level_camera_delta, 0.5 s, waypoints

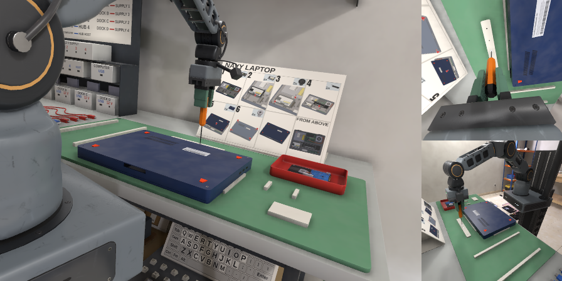R -9 116 811, 0 100 0, -47 0 -88, 18. Base. Camera 257, 3 27 96, 99 -12 0

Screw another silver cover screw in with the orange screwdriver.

R500488500500500500491 B500500500
